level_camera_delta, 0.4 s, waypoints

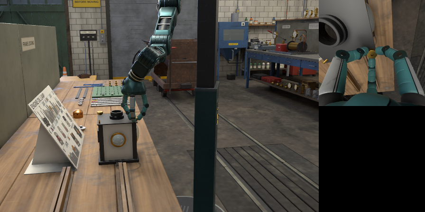R -101 330 1201, -1 100 0, 83 1 -56, 19, tips 0 -18 152, 15 9 152, -16 9 152. Base. Camera 517, 0 23 97, 100 1 0

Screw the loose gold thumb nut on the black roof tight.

R499499500500495499499t500499500i501500500m499500500 B500500500
